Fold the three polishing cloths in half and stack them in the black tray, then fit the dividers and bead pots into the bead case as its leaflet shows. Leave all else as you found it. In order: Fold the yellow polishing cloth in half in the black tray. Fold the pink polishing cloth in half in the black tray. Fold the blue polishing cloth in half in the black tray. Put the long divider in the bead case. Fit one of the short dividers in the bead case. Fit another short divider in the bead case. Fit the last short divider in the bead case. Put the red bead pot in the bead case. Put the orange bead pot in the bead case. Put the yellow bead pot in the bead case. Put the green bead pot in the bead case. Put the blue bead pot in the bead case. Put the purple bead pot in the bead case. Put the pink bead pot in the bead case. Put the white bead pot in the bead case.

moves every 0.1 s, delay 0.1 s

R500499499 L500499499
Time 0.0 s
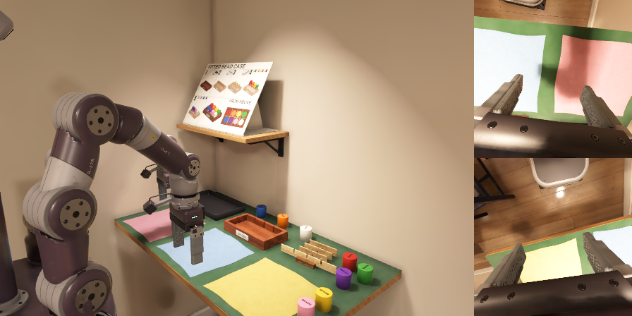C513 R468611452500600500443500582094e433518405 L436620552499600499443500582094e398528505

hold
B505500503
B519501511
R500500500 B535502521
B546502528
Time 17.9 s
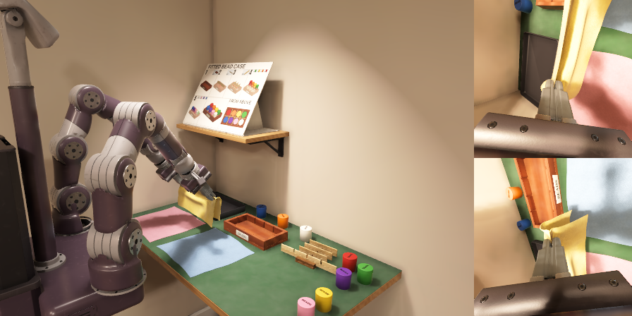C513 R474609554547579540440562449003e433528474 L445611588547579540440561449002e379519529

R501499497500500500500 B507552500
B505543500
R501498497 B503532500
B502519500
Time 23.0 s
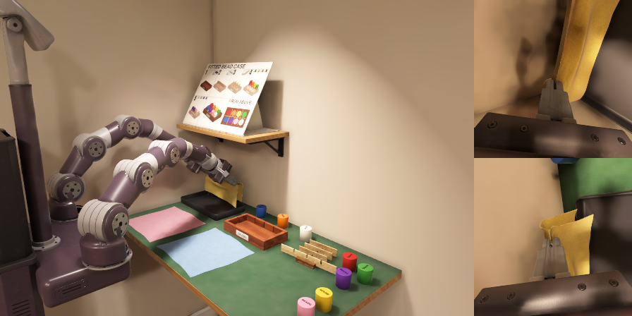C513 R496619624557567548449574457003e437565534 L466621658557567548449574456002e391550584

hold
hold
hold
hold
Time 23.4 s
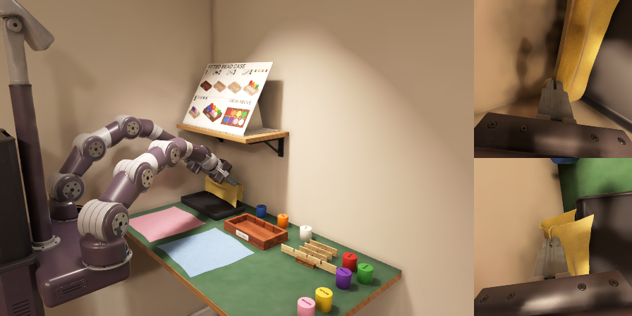C513 R496619624557567548449574457003e437565534 L466621658557567547449574456002e391550584

R499502497500500500500 L498502499
R498506497 L497506498
R497510496499500501500 L496509497500499501500
R495511494499500502500 L494511495499499502500
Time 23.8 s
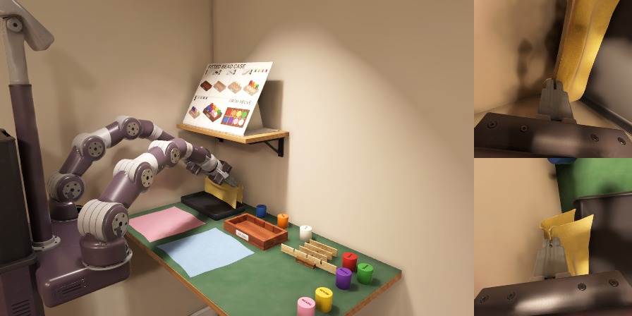C513 R495621624556567548449574456003e437565534 L466623658557567547449574456002e391551584

R493511492498500502500 L492512493499500502500
R492510490498500502500 L490511492499500502500
R490509490498500502500 L489509491498500502500
R490509489498500502500 L489509491498500503500
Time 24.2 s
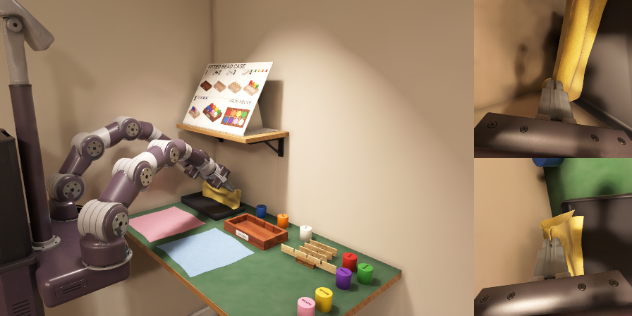C513 R492625621554570546447571454003e437565533 L463628655554570546447571455002e391551584

R490509489498501503500 L489510491498500503500
R490509489497501503500 L488510490498500504500
R489510489496500503500 L488509490497500504500
R489509489497500503500 L488509490497500504500
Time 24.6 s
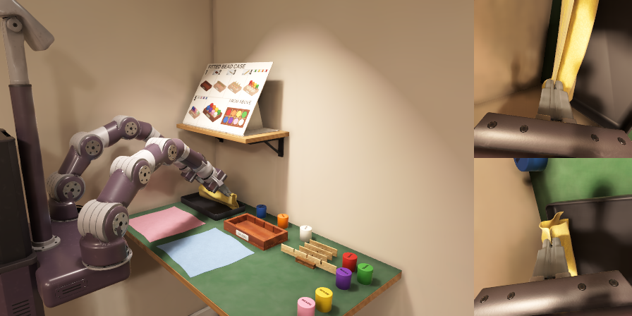C513 R488630618551574544444567452003e435563532 L459632651551574543443567452002e390550583

R489509490497500504500 L488510491497499504500
R489509489496500504500 L488510490497499504500
R489510489496500505500 L488511490497500505500
R490510489496501505500 L488510490496500505500
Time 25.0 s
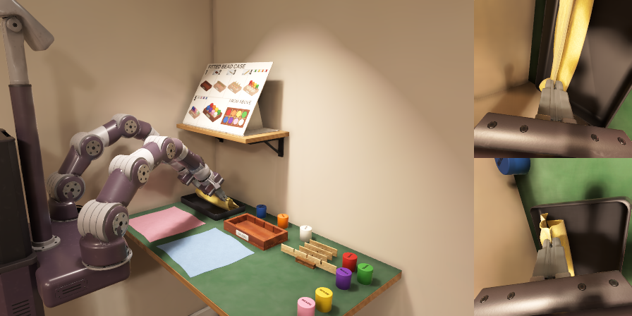C513 R484634614547579540440562449003e434561532 L454636648547579540440562449002e390549583

R490510489495501505500 L488511490496500505500
R489511489495500505500 L488511491496500506500
R489511489495500506500 L488511491495500506500
R490511489495500506500 L488511490495500506500
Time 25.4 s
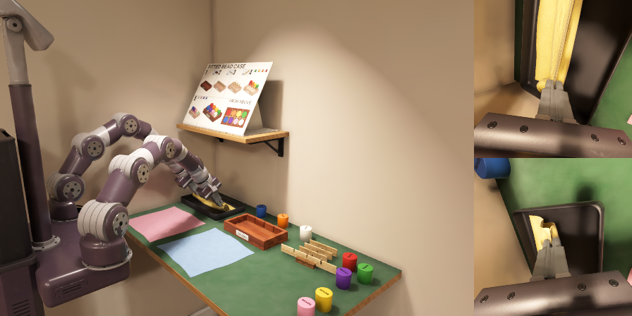C513 R479639610541584535436554446002e434560532 L450641644541584535436554446002e390548584

R490510490495500506500 L488511490495500506500
R490510490495500505500 L489510491496500506500
R492508491496500504500 L491508493497499505500
R495506493497500503500 L493506495498499504500
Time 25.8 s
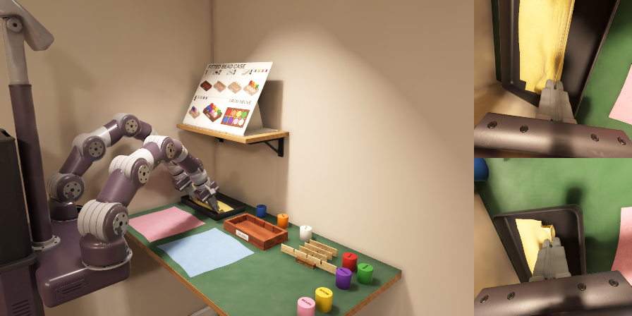C513 R475643607534589530432545442002e434561532 L446646641535589529432545442002e390548584

R497503495
L498500498
L499499499500500501500
L499499499
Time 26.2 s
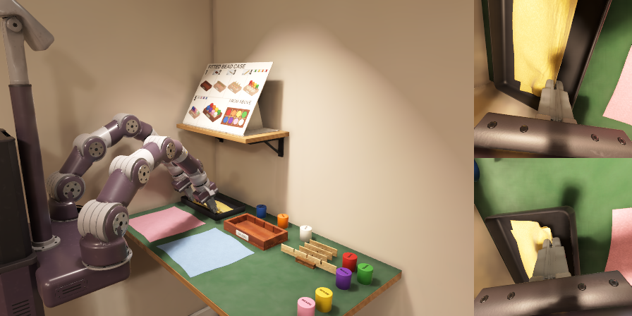C513 R474644606532590528431543441002e434561532 L445647640533590528431543441002e391548584

hold
R501499498499500500512 L499499499500500500512
L499498499
R501497499500501501514 L500497499500500500505
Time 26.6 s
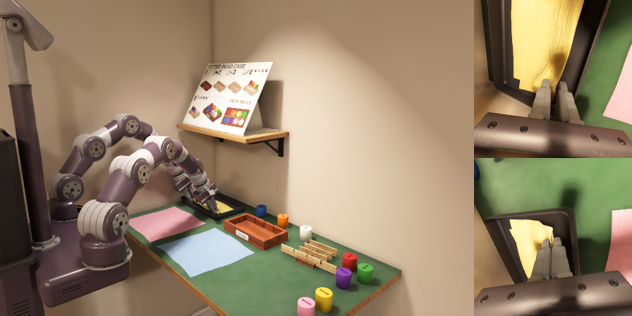C513 R474644606532591527431542441014e434561532 L445647640532591527431542441014e391548585

R500494500500501501500 L500494499500500501500
R500490499499500501503 L500491499499500502503
R497483497497500503500 L497483497498500503500
R494477495497500504504 L494477494496500504504
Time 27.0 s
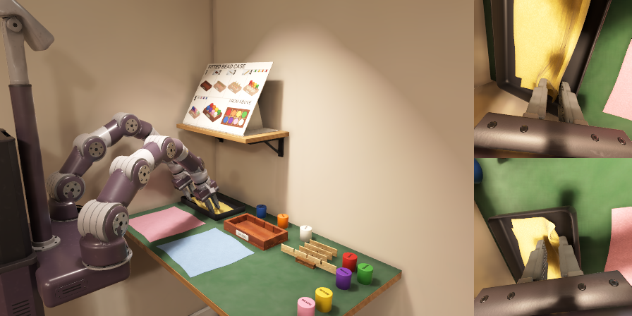C513 R474642606531591526430541441022e434561532 L445645640531592526430540441022e390548584

R491475492496500505500 L491475491496500505500
R488477489495500506507 L488477489496500506507
R485482486495500506500 L484482485495500506500
R483485485495500506500 L483486484495500506500
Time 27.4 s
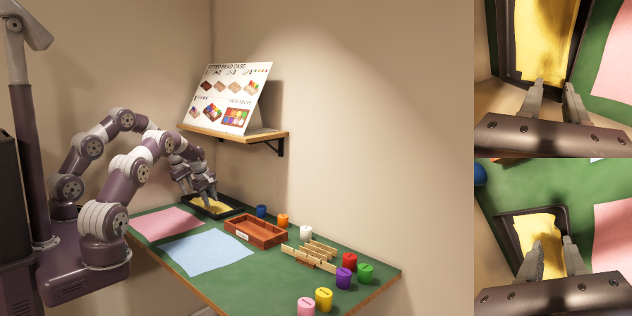C513 R470633602524595520428531439033e434556530 L441635636524595521428532439033e388542581

R488491489 L488491489496500504500
R495496495 L495496495
hold
hold
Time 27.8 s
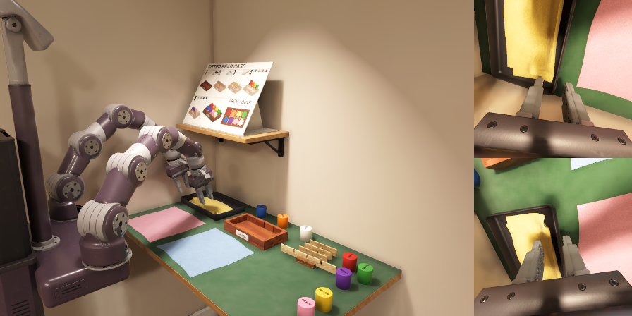C513 R466630599520596517426526438033e432552528 L437632633520597517427526437033e386539579

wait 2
L501498498
hold
L501499498
hold
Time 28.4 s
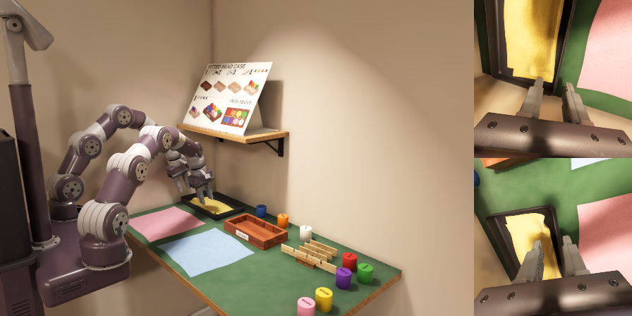C513 R466630599520597517426526438033e432552528 L437632633520597516427526437033e386539579

hold
hold
R492500491499500502503 L492500491499500502503
R484502483497500504509 L484501483497500504509
R475502474495499506500 L475502474495499506500
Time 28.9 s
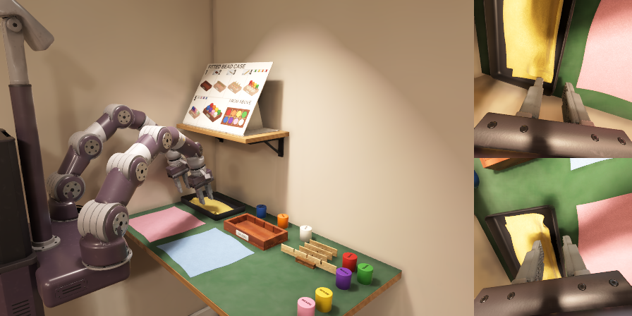C513 R465630598519597516426525437036e432551528 L436633632519597516426525437034e385538579

R469503469493499508505 L469504469494499508505
R467504467493499509500 L466506466493500509500
R467505467493500508505 L466506466493500508505
R469507468494500507500 L468508468494499507500
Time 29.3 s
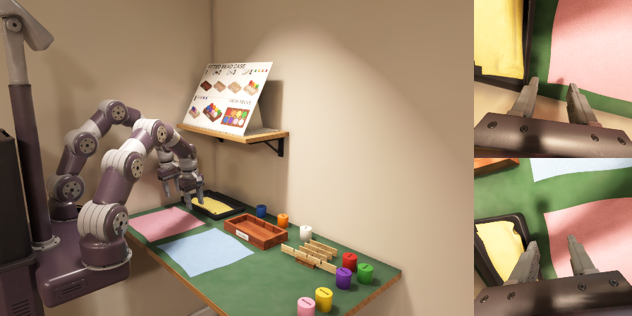C513 R454632586509599508425512435047e429545523 L424634620509599508425512435047e382534574

R471509470495500506500 L470509470495499506500
R475512475496499504500 L474513474496500505500
R479515479497500503500 L479516479
R484518484 L485518485
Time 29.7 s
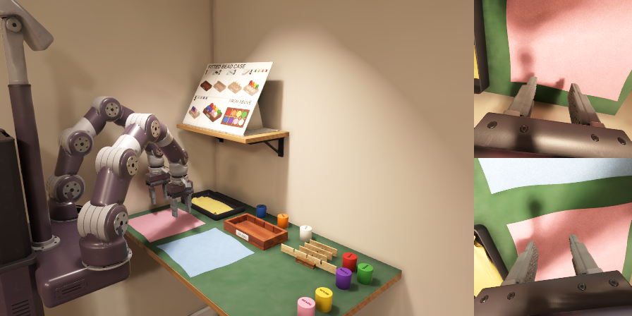C513 R442636575502600502425502434052e425541519 L412638608501600501425502434052e378531571

R489518489 L490518490499500501500
R494516494 L494515494
R498511497 L497511496
R499505498 L499506498
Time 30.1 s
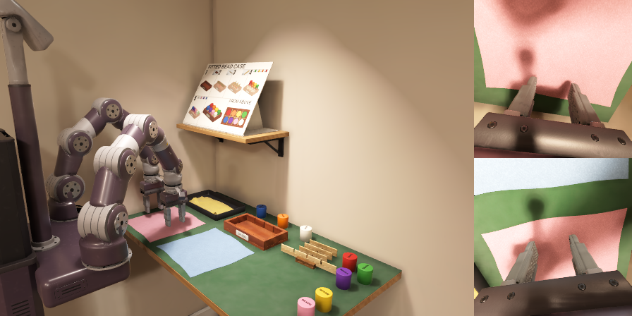C513 R437644570500600500425500434052e424542520 L407646603500600500425500434052e379533572

hold
hold
R500499499 L500498499
R500500499500499500490 L500499499500500500490
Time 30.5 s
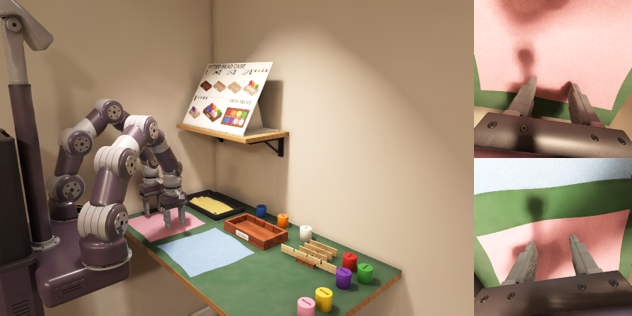C513 R437645570500600500425500434052e424543520 L407648603500600500425500434052e380534572

R501504500 L500503499
R502508500 L500507500
R502509500 L500508500
R501507500 L500506500
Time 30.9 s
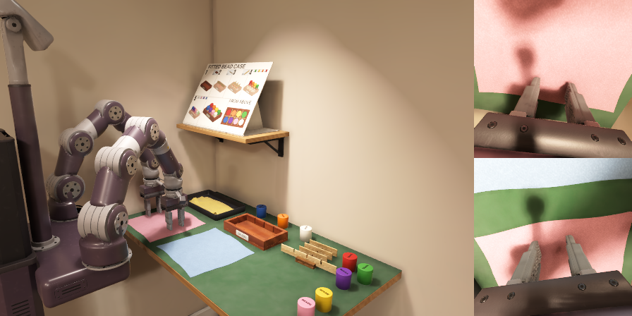C513 R437648570500600500425500434042e424544521 L407650603500600500425500434042e380535573

R500504500 L500504499
R500503499 L500503499
hold
hold
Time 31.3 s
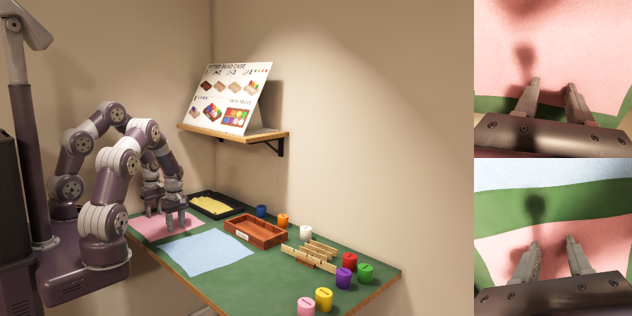C513 R438649570500600500425500434042e425545522 L407652603500600500425500434042e381536574

R500501499500500500494 L500500499501500500494
hold
R500501499500500500494 L500499500500500500490
hold
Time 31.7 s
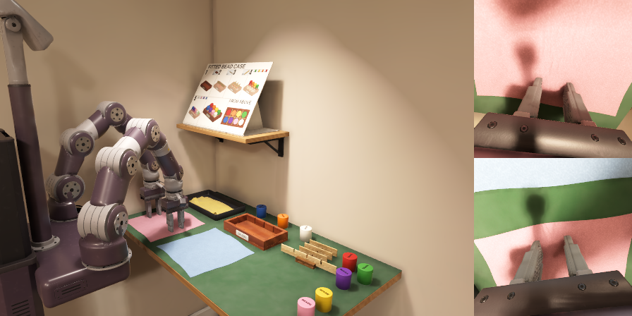C513 R438649571500600500425500434036e425545522 L407652603500600500425500434028e381536574

L500500500500500500510
hold
hold
hold
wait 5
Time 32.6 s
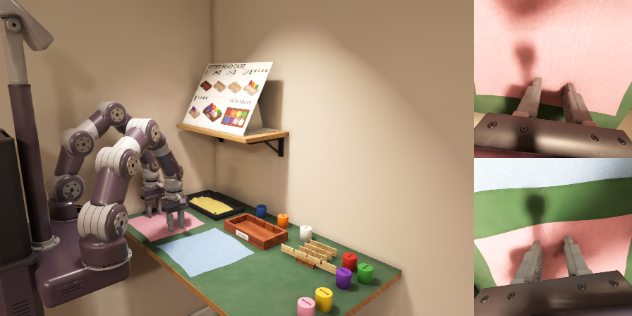C513 R438649571500600500425500434036e425545522 L407652604500600500425500434038e381536574

hold
hold
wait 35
R499501499500500500495 L500500499500500499493
hold
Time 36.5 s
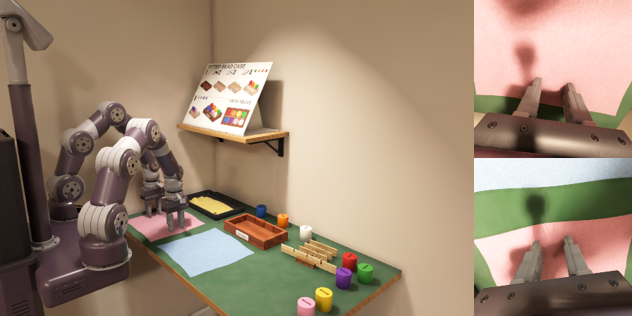C513 R438649571500600500425500434036e425545522 L407652604500600500425500434038e381536574

hold
hold
hold
R500501498
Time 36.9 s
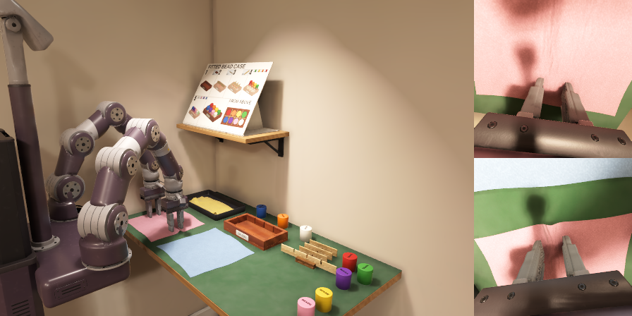C513 R438649571501600500425501434032e425545522 L407652603500600500425500434031e381536574

R500501498500500501495 L500500499500500500496
hold
hold
hold
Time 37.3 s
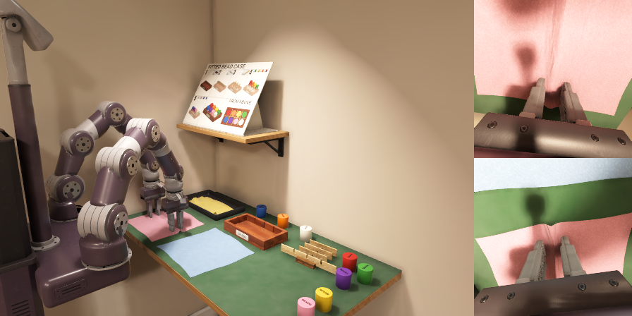C513 R438649571500600500425500434027e425545522 L407652603500600500425500434027e381536574

R500501499500500500495 L500500499500499500494
hold
hold
hold
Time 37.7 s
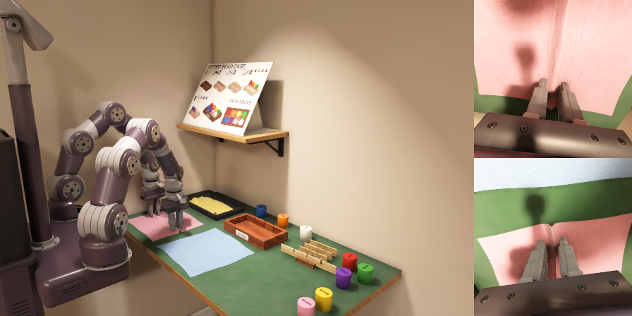C513 R438649571500600500425500434022e425545522 L407652603500600500425500434021e381536574

R499501498500500500494 L500500499500500500495
hold
hold
hold
R500501498499500500497 L500499499500500500496
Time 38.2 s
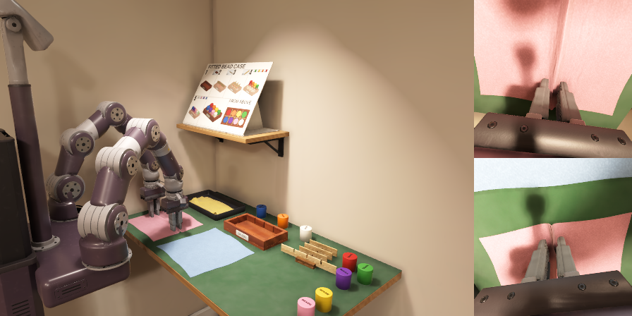C513 R438649571500600501425501434016e425545522 L407652603500600500425500434017e381536574

R500500498
R500499499500500500496 L500499499501500500497
L500498499
R499499498500501500497 L499498499500501500497
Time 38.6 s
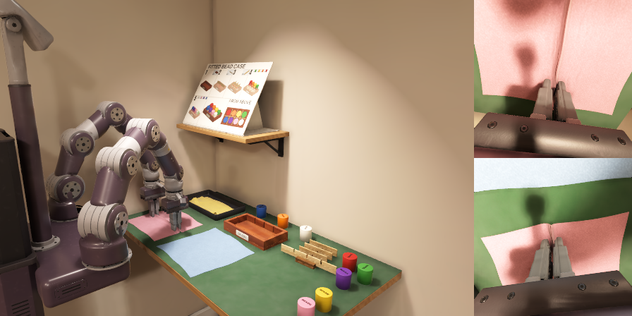C513 R438649571500600500425500434009e425545522 L407652604500600500425500434010e381536574

hold
R500499499500500500505 L500499499500500500504
hold
R500499499500500500495 L500499499500500500495
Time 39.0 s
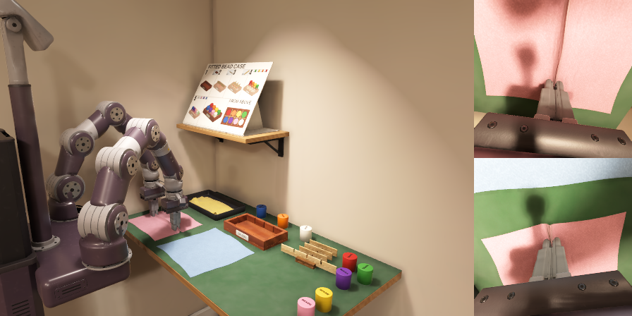C513 R438649570500600500425500434003e425545522 L407651603500600500425500434005e381536574

hold
hold
hold
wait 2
R500495499501500500500 L500496499
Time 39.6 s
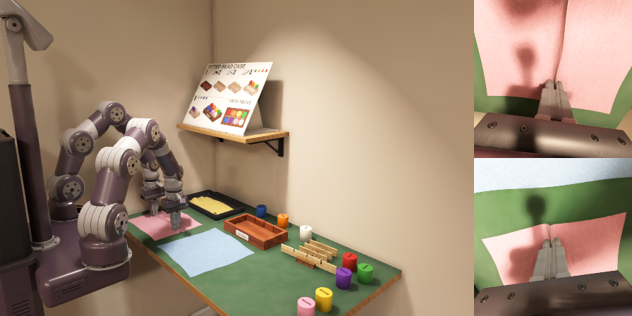C513 R438649570500600500425500434002e425545522 L407651603500600500425500434002e381536574

R500491499 L500491499501500499500
R500486499501500499500 L499486498
R499484499501500498500 L499484498502500499500
R499482499502500498500 L500482499502500498500
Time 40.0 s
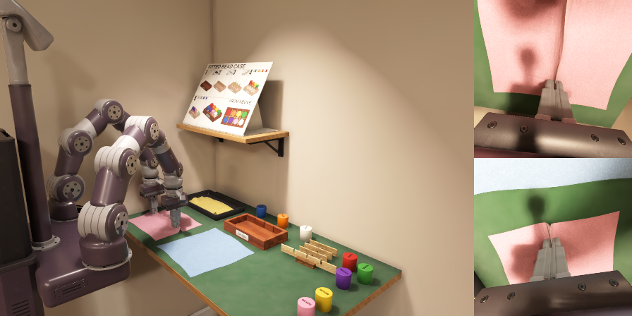C513 R438645570501600501425502434002e424543521 L407647603501600501425502434002e379534572

R500482499502500498500 L500482499502500498500
R500481499502500497500 L500481499502500498500
R500480500502500496500 L500480500503500497500
R500479500504499496500 L500479500504500495500
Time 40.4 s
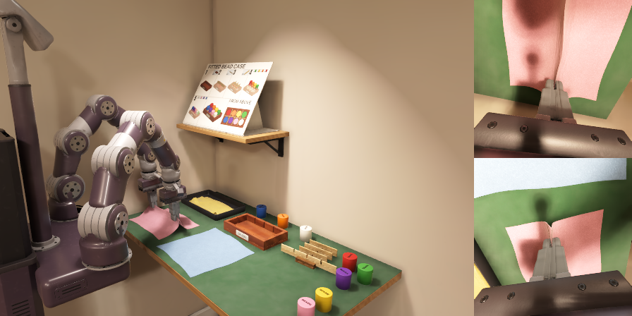C513 R438638570505600504425506434002e422539517 L407640603504600504425506434002e375529568

R500478500505499495500 L500478499504500494500
R501477500505500494500 L500477499505500494500
R501476500505500493500 L500476499506500494500
R501476501506500493500 L501476501506500494500
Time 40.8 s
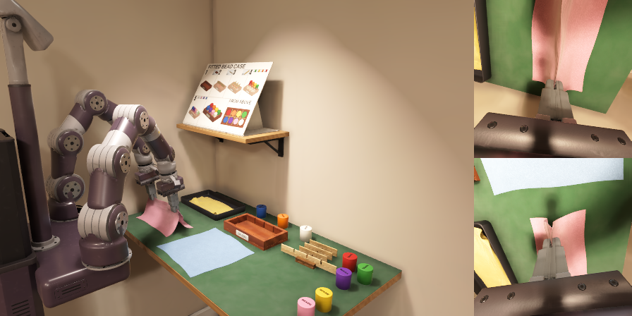C513 R438629571512599511426516435002e420533511 L408631604513599511426517435002e369524561

R502476502506500493500 L502476502506500493500
R504477504506500493500 L505477503506500493500
R507478506507500492500 L508478506507500492500
R511479510508501491500 L512479510507500491500
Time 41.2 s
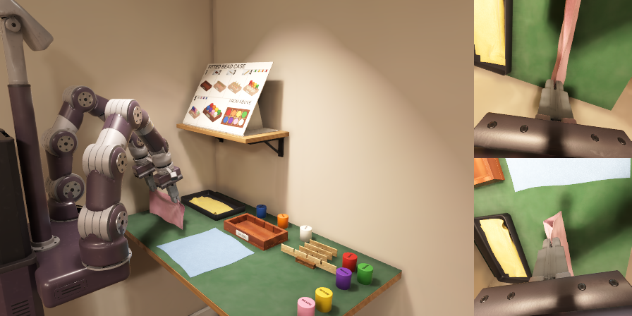C513 R439619572522596519428529437002e417529504 L409621605522596520428530437002e363521554

R515481514508501491500 L515480514508501490500
R519483517508501490500 L519482518509501490500
R522485519508500490500 L522485520509501491500
R523489521508500491500 L525488521508500491500
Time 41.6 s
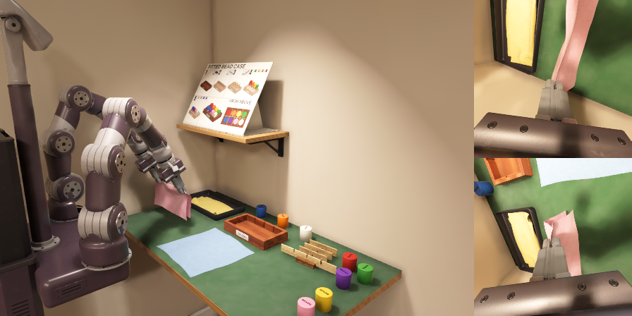C513 R446612578535589530432546442002e416528502 L416614612535589530433546442002e360520552

R525492523507500492500 L526491522507500492500
R526496523506500492500 L527495523506500492500
R527498524506500493500 L528497524505501493500
R528500524506500494500 L528498524505500494500
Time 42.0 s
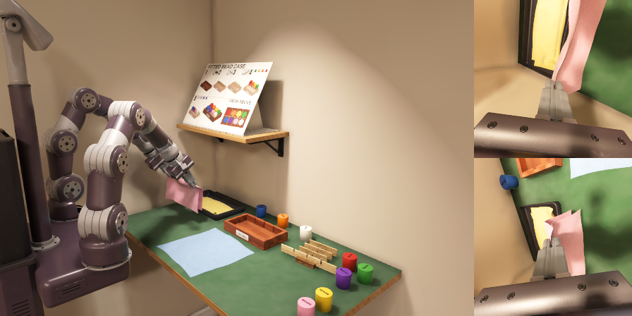C513 R456609588544582537438558447002e418530506 L427611622544581538438558447002e364522556

R529500524506500494500 L528499524505500494500
R528501523505500494500 L529499523505500494500
R527501523505500494500 L528499523505500494500
R527501523504500495500 L527499522505500495500
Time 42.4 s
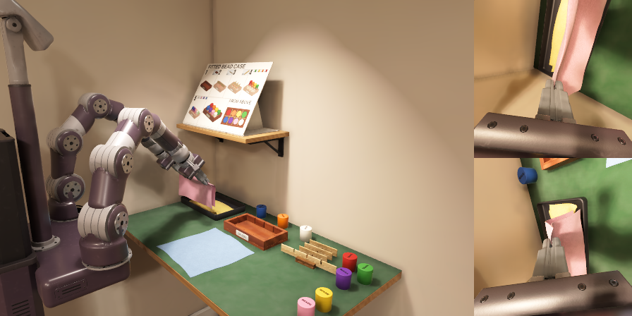C513 R468609599550575543443566451002e422536513 L438612633550575543443566451002e371527564

R526501521504500496500 L526499521504500495500
R525502520503500497500 L526500520503500496500
R524502519503500497500 L524501518502500497500
R523502518502500497500 L523501517502500498500
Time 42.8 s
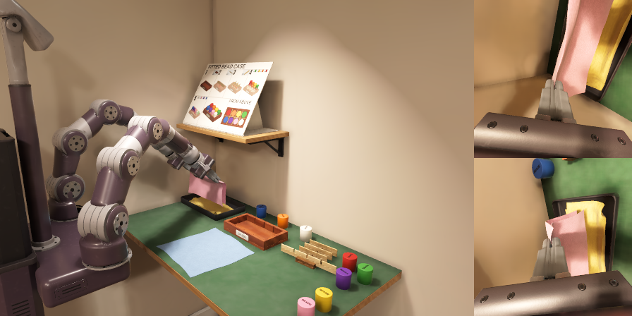C513 R479610608554571546446571454002e427543520 L449612642554570546447571454002e377534570

R522502517502500498500 L523501517502500498500
R521504516502500498500 L522502516502500498500
R520504516 L521502515502500498500
R519505514 L519503514
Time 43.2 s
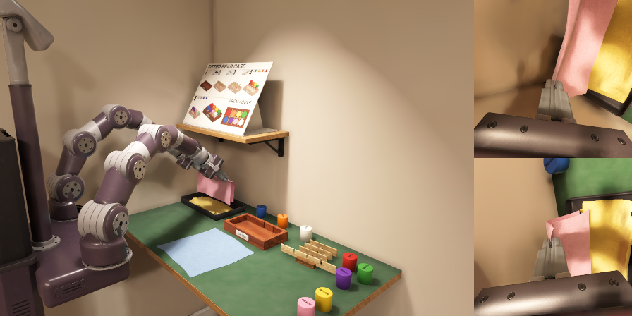C513 R487611616556568547448573456002e432551526 L458614650555568548448573455002e384539576

R517506512501500499500 L517505513
R514507511 L515506511501501499500
R512507509 L512506508
R509506506 L509505506
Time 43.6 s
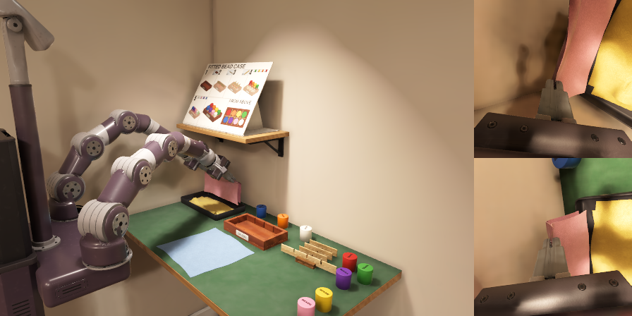C513 R494614622556568547449574456002e436559531 L465617655556567548449574457002e389544582

R506504503 L506503504
hold
L500499499
hold
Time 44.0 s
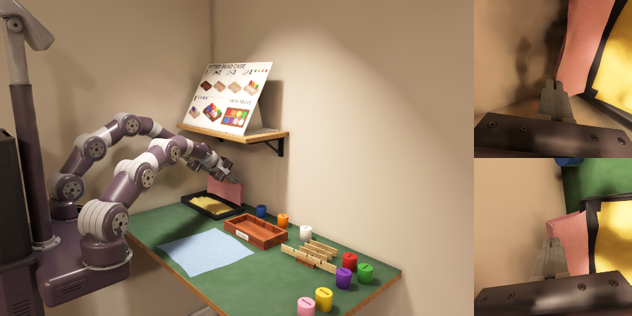C513 R496616624556567548449574456002e438564533 L467618657557567548449574457002e391548584

R500499499 L500499499
hold
hold
hold
